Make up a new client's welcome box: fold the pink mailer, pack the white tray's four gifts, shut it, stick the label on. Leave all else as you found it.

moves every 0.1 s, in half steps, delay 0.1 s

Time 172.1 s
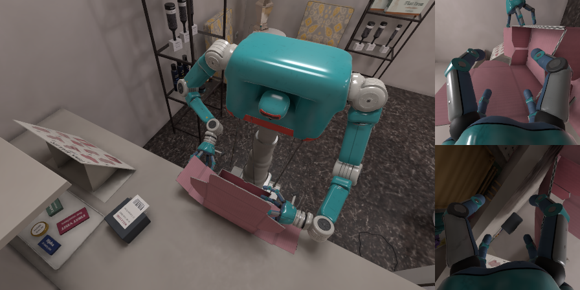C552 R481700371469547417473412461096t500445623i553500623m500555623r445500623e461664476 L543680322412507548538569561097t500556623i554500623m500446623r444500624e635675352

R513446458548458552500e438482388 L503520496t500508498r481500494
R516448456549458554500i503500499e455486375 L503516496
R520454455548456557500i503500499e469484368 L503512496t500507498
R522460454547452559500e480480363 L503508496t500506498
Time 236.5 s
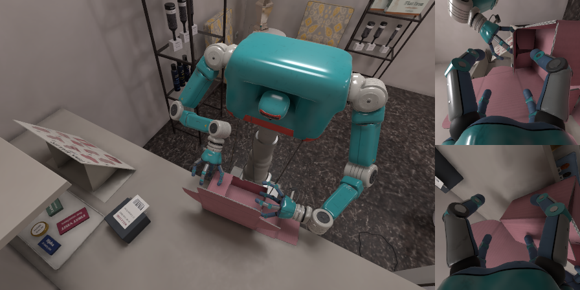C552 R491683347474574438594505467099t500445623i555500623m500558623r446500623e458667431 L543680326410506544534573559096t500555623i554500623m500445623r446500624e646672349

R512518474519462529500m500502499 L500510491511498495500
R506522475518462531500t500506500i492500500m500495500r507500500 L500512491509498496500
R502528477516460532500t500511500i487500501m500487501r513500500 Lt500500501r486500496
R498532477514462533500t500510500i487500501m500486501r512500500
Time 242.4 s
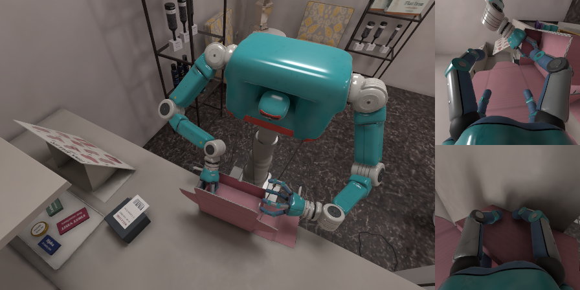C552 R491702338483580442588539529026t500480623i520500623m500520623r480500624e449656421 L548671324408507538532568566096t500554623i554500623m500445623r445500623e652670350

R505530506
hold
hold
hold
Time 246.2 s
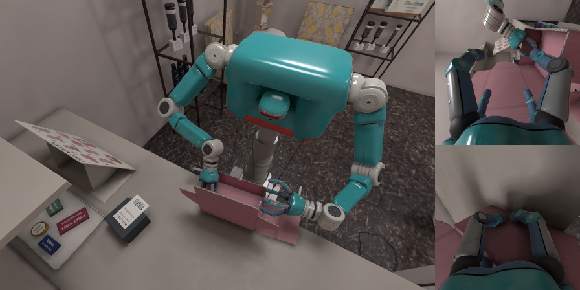C552 R492702338489580441590533529011t500487621i514500622m500511620r489500621e448656423 L548671324408507538532568566096t500554623i554500623m500445623r445500623e652670350

R503506505495502516500
R504508503496504520500
R502510504498504519500
R501516502498502514500
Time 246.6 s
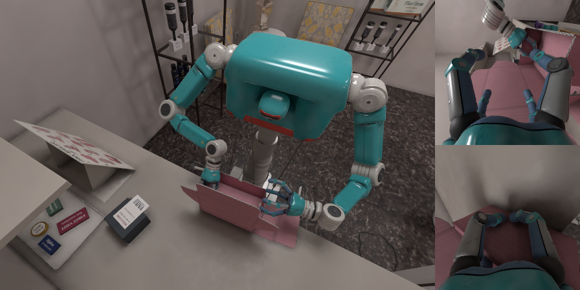C552 R492702338481579442586541529012t500486621i513500621m500512621r489500621e449657421 L548671324408507538532568566096t500554623i554500623m500445623r445500623e652670350

R498524501i482500490m500483489
R498528501i482500489
R498532501
R499534503
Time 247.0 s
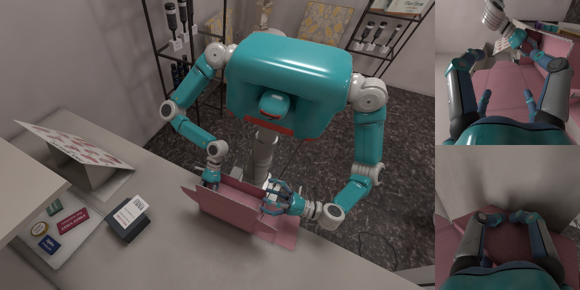C552 R492702338480580444586542530012t500486621i513500621m500512621r489500621e450657419 L548671324408507538532568566096t500554623i554500623m500445623r445500623e652670350

R499536503
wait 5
R499530503t500507497i490500495m500491495r509500495
R499524503t500501500i499500500m500499500r501500500
Rt500499500i502500500m500501500r499500500
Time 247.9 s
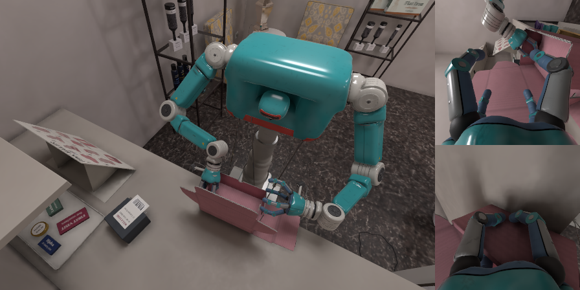C552 R492703338481581445586541530013t500486622i513500621m500512621r489500621e450656419 L548671324408507538532568566096t500554623i554500623m500445623r445500623e652670350

R499522503t500497500i503500500m500503500r498500500
R499516503t500497500i503500500m500503500r497500500
R497508504
R495498503490506507500t500498500i501500500m500502500
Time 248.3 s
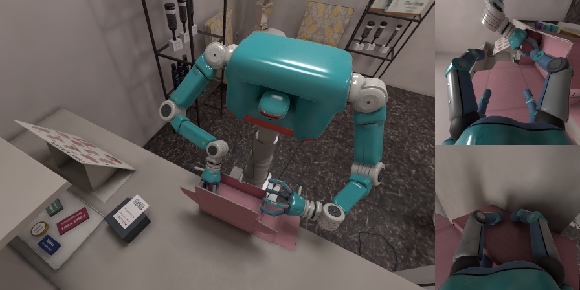C552 R492702338480581444586542530019t500483622i516500621m500515621r486500621e450656419 L548671324408507538532568566096t500554623i554500623m500445623r445500623e652670350

R495492503490510507500t500499499r499500499
R496486500490512507500t500500499m500500499
R498482496491514504500
R500486496
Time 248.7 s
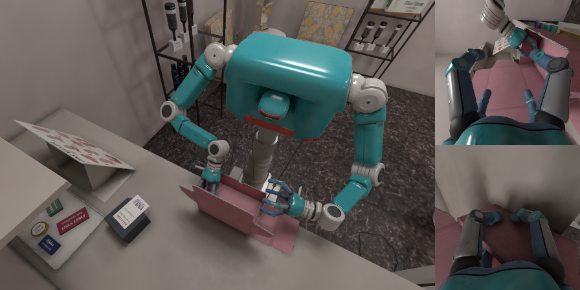C552 R490701338475578442586545524023t500482621i517500621m500518622r485500621e451657419 L548671324408507538532568566096t500554623i554500623m500445623r445500623e652670350

R499492498496504502500m500499499
R500496500m500499500
R501498502
hold
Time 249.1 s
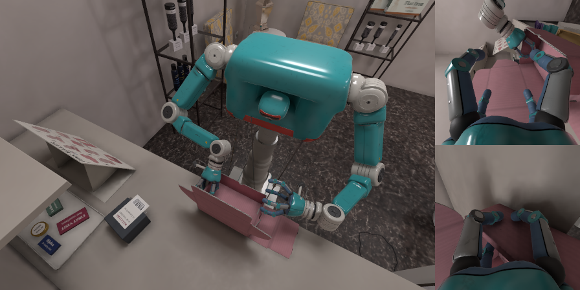C552 R490699338472576441586547519022t500482621i517500621m500517621r484500621e452658418 L548671324408507538532568566096t500554623i554500623m500445623r445500623e652670350

hold
Rt500501502i499500502m500499502r500500503
hold
Rt500502501i498500501m500504501
Rt500500499i499500500m500499500r501500500
Rt500509495i486500492m500485493r515500492
Rt500517491i476500485m500475486r524500485
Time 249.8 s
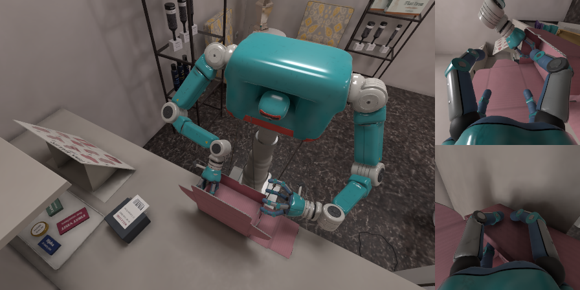C552 R490699338472576441586547519021t500483622i515500623m500518623r485500623e452658419 L548671324408507538532568566096t500554623i554500623m500445623r445500623e652670350

Rt500512494i483500490m500482490r517500490
Rt500512494i482500489m500482490r517500489
Rt500513493i481500488m500481488r519500488
Rt500514492i479500486m500479487r521500486
R504498503500498500500t500515491i477500485m500477485r522500485
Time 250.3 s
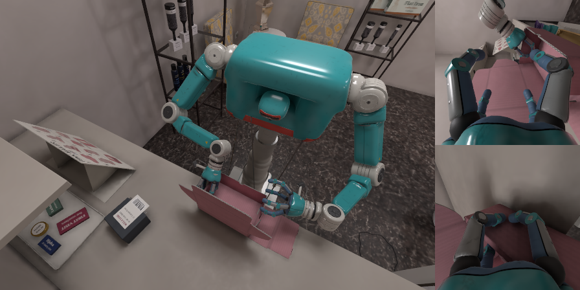C552 R490699338471576442586547519013t500487621i512500621m500513621r489500621e452658419 L548671324408507538532568566096t500554623i554500623m500445623r445500623e652670350

R512498507500492500500i478500486m500478486r521500486
R517498512500488500500t500514492m500479487
R517498512500486500500i479500487r520500487
R513498509500490500500
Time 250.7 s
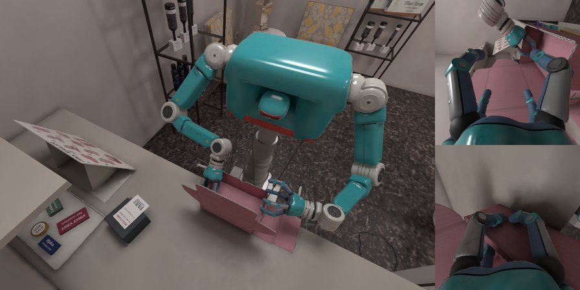C552 R493699339475576440585547524013t500487621i512500621m500513621r489500621e452658419 L548671324408507538532568566096t500554623i554500623m500445623r445500623e652670350

R507498505t500513493i480500488m500480488r519500488
R499496503500502500500t500507497i489500495m500489495r510500495 L511494504
R492494502498506496500t500500499i499500500m500499500r501500500 L529488508
R490492503498510492500t500499500i502500500m500501500r499500500 L536486509493506499500
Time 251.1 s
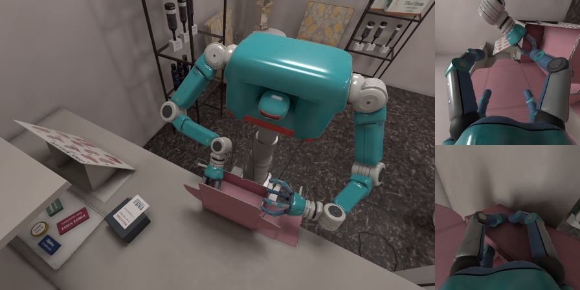C552 R493699340477576440585546526014t500486622i512500622m500514622r488500622e451658420 L549671324408507538532568566096t500554623i554500623m500445623r445500623e653670350

R491490504503512492500t500498499i503500499m500502499r498500499 L529488504481514494500
R495494503508510494500t500497500i503500499m500503499r497500499 L515494499473522491500
R499498503512506497500t500491500i510500500m500509500r490500500 L505500497471526490500
R502498504513504496500t500479501i521500501m500520501r478500501 L499502498470526488500
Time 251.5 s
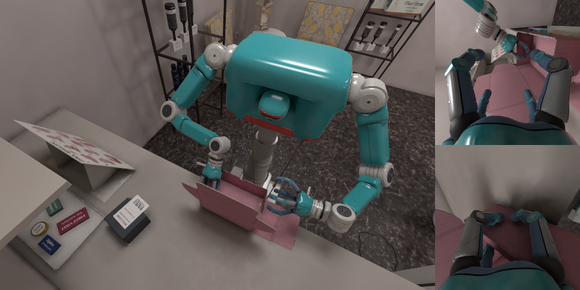C552 R492698341476579444589541521020t500483621i516500621m500517621r485500621e451658420 L554670325413517547543574552096t500554623i554500623m500445623r445500623e657666347

R504498503516502497500t500475501i527500501m500525501r472500501 L496502497470524488500
R504500503516502497500t500473501i528500501m500528501r471500501 L495502498471524490500
R504500503514502497500t500480501i522500501m500523501r477500501 L494502496470526488500
R504498503514502497500i514500500r486500500 L494502496470526488500
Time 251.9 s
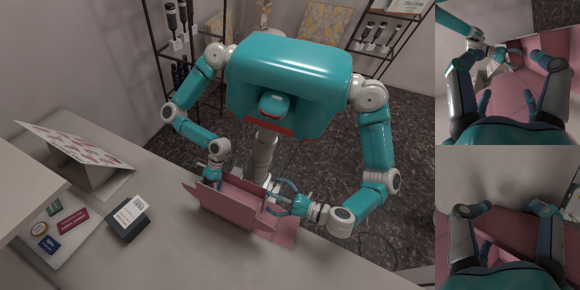C552 R492699341478586454590536524077t500453623i544500623m500544623r455500623e452657417 L554671324425535557556579525096t500554623i554500623m500445623r445500623e653661337

R504498503516502497500 L494502496470526488500
R504500505516502497500 L495502498471524490500
R504500505514502497500 L493502499469524491500
R502498504514502497500 L493502499468526489500
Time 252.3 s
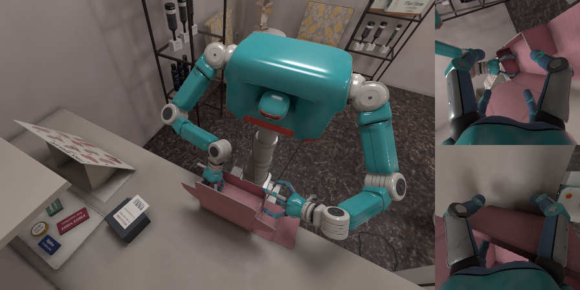C552 R493699342479591464591531526095t500446623i554500623m500554624r446500623e453656413 L553672324440554559564576496096t500554623i554500623m500445623r445500623e648655328

R504498503516502497500 L492502497470526488500
R504500503516502497500 L492504497470524488500
R504500503516502497500 L493504499470524488500
R504500505514502497500 L494502501471526490500
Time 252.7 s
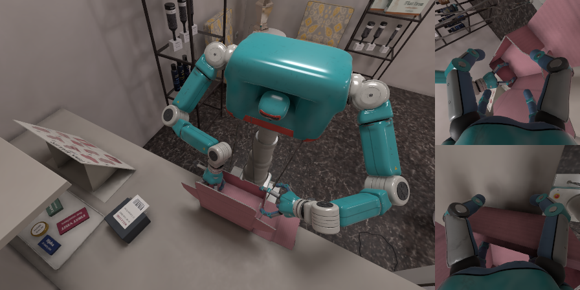C552 R494700343481595475592526528095t500446623i554500623m500554624r446500623e455656410 L552674323457572555567566467096t500554623i554500623m500445623r445500623e641649321

R504498505514502497500 L493502499469526491500
R503500505516502497500 L493502499469524491500
R504500503516502497500 L493502499470524488500
R504500503514502497500 L494504501470524488500
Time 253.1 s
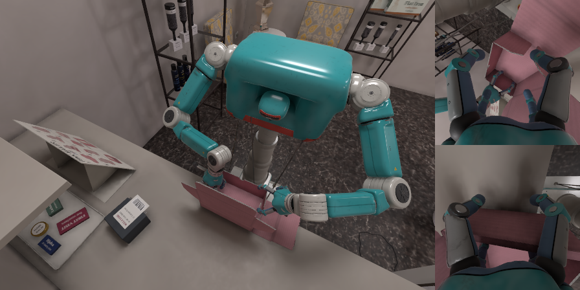C552 R495701344483598487593520530095t500446623i554500623m500554624r446500623e456655407 L550675322472585544562551441096t500554623i554500623m500445623r445500623e635644316

R504498503514502497500 L494504501471526490500
R504500505514502497500 L494504501471526490500
R504500503514502497500 L493504499470524488500
R504504503512500497500e501488484 L493504499469524491500
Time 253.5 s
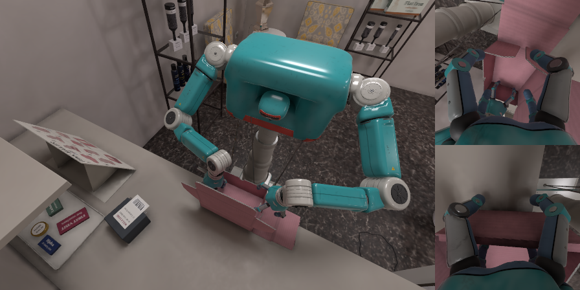C552 R496701344485599498594515530095t500446623i554500623m500554624r446500623e459654403 L549677321487595527552530420096t500554623i554500623m500445623r445500623e628639313

R501512502 L496504500469524491500
R500518500e496494497 L496502500471524490500
R501520502 L494502501472524489500
R500520500 L496502500479518493500
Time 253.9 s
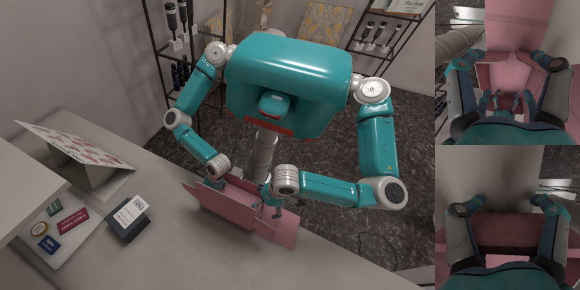C552 R496704344486599502594512531095t500446623i554500623m500554623r446500623e459653401 L548678320497600507538507408096t500554623i554500623m500445623r445500623e622635311

R500526500501502502500 L498500501489508496500
R500528500
hold
R497526499
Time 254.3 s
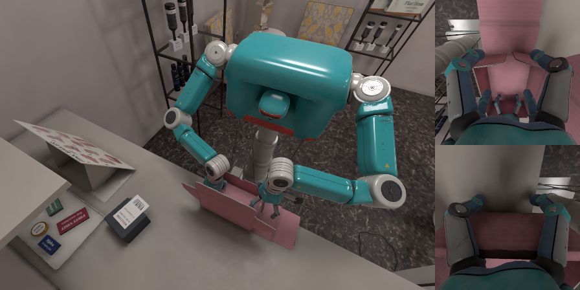C552 R496705344489599502594509532094t500446623i554500623m500553621r445500623e459653401 L548679320500600499532499405096t500554623i554500623m500445623r445500623e619633311

Rm500503503
hold
L496510497
Rm500504504 L491528495
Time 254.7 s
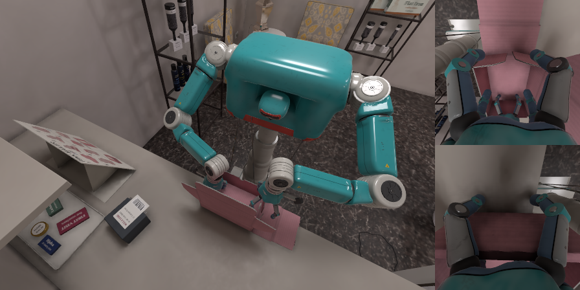C552 R496705344490599502594509532094t500446623i554500623m500553621r446500623e458653402 L548679320500600500533500405096t500554623i554500623m500445623r445500623e619633311

L491548495
L495566494
Rm500505503 L491566500
L481548507
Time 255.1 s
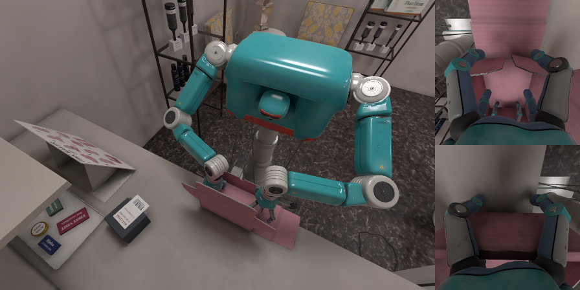C552 R496705344491600503594508532094t500446623i554500623m500553622r445500623e458653401 L546691320500600500533500405096t500554623i554500623m500445623r445500623e618637313

L470524512
Rm500506503 L465508515
L461500517
Rm500506503 L461498517
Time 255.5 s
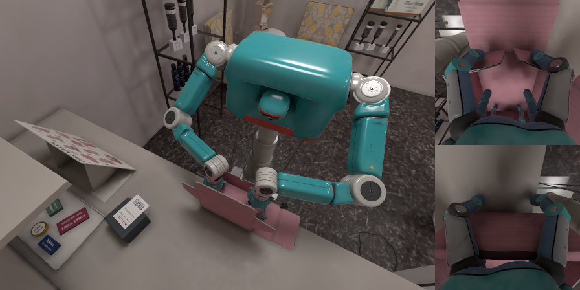C552 R496705344491600503594508532094t500446623i554500623m500553623r445500623e458652401 L540696323500600500532500405096t500554623i555500623m500445623r445500623e613640315

Rm500507502 L461500517
L463500516
L472498511t500500501
Rm500508501 L487498504i499500500
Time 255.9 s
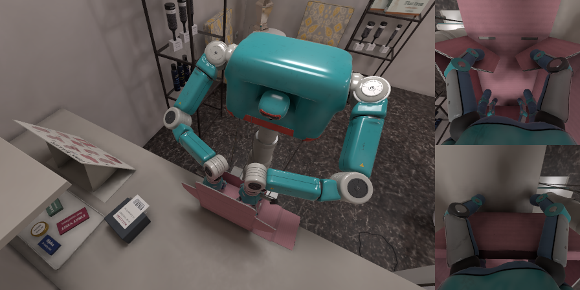C552 R496704344491600503594507532094t500446623i554500623m500553623r445500623e458652401 L532696327500600500533500405096t500555623i555500623m500445623r445500623e605641318

L505498496
L522496487
Rm500508501 L537492480
L546486475
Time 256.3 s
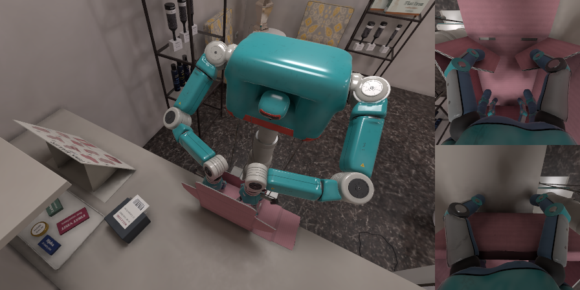C552 R496705344491600503594507532095t500446623i554500623m500554623r445500623e458652401 L535695326500600500533500405096t500555624i555500623m500445623r445500623e605640317

L540470476
Rm500508501 L526448485
L513438491
L508446494
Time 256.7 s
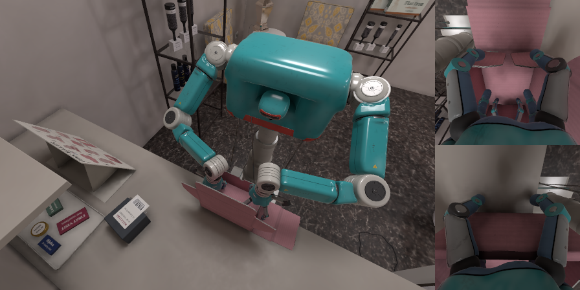C552 R496705344491600503594508532095t500446623i554500623m500554623r445500623e458652401 L542687322500600500533500405096t500555624i555500623m500445623r445500623e613638314

Rm500508501 L505466496
hold
hold
L499500498
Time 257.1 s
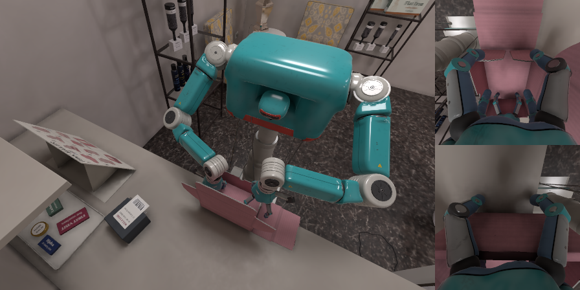C552 R496705344491600503594508532095t500446623i554500623m500554623r445500623e458652401 L542681322500600500533500405096t500555624i555500623m500445623r445500623e614634312

Rm500509502
L505496502501490502500
L515492508503472505500
Rm500509501 L528486517504450509500
L536482524504432513500
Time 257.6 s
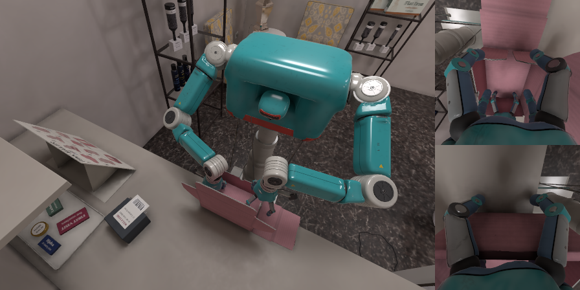C552 R496704344491600503594507532095t500446623i554500623m500554623r445500623e458652401 L544680324497600500546502411096t500555624i555500623m500445623r445500623e616635312

L543482528505420515500e558520505
L545484527505414515500e560512504
L549488523507412514500
L551496517509414513500
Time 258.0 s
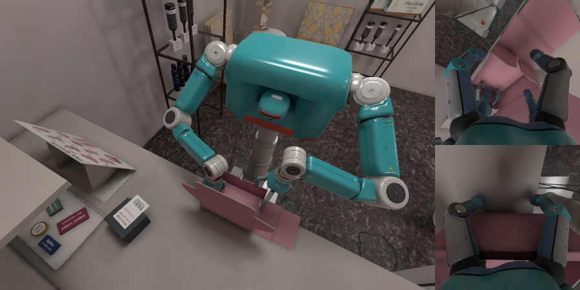C552 R496704344491600503594508532095t500446623i554500623m500555623r445500623e458652401 L553676330486599498587511452096t500555624i555500623m500445623r445500623e627639313

L554506511511414513500
L557514503510412511500
L557520499510414511500
L559526498509414513500
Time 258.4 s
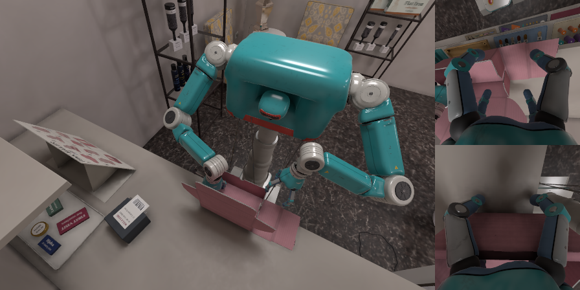C552 R496704344491600503594508532095t500446623i554500623m500555623r445500623e458652401 L565678332480598493597521514096t500555624i555500623m500445623r445500623e641647320

Rm500509500 L555532498506414517500
L549540500502416523500
L540550505496420533500
L531560509488424539500
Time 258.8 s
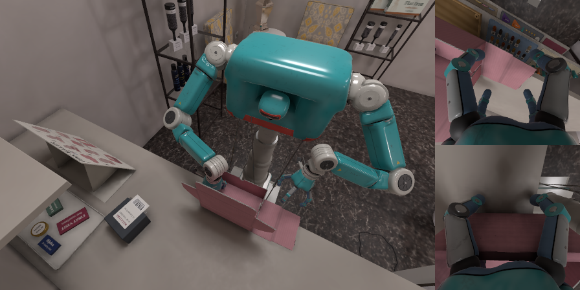C552 R496705344491600503594508532096t500446623i554500623m500555622r445500623e458652401 L576686332473594481566533568096t500555624i555500623m500445623r445500623e657656333

Rm500509501 L526566512481428543500
L521568512478428546500
L520570508476428547500
L518574505474432551500
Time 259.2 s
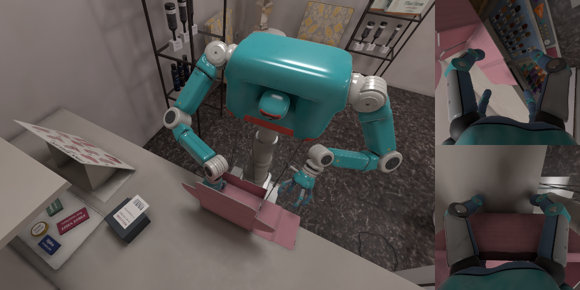C552 R496705344491600503594508532095t500446623i554500623m500555622r445500623e458652401 L582700334463579451508555583096t500555624i555500623m500445623r445500623e672666364

L510570502470448548500e489514659
Rm500509502 L501562497470470539500
L494554492471484532500
L493550490472490529500e460510564
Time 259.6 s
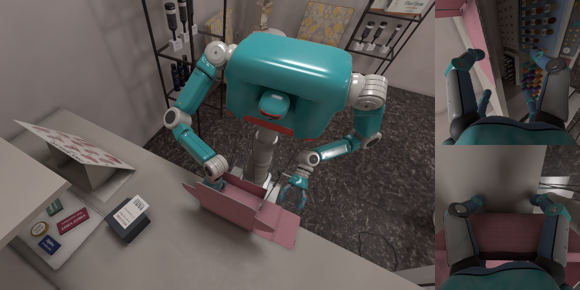C552 R496705344491600503594508532095t500446623i554500623m500554623r445500623e458653401 L583713334461553425463566565096t500555624i555500623m500445623r445500623e671670397

L488546484472492529500e459516525
Rm500510501 L481542469471494527500e462524476
L476518460476498519500e472522451
L480492459481502507500
